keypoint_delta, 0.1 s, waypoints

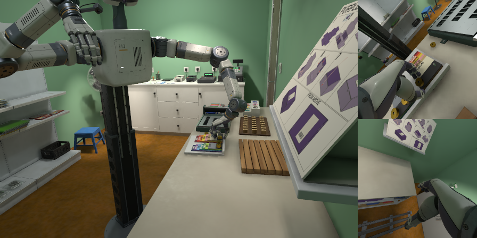R -283 35 776, 0 100 0, 64 0 -77, 96, tips 15 -12 123, 21 106 124, 4 106 125, -13 107 122, -28 104 102. L 212 506 1270, 0 100 0, 85 0 -53, 39, tips 15 -20 124, 24 -74 125, 6 -74 125, -10 -40 63, -21 -39 58. Base. Camera 559, -1 29 96, 100 5 0

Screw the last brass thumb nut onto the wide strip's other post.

R500500500 L500500500503500498495500503t500501500i501500500m500499500r500500502l500500501 B500500500
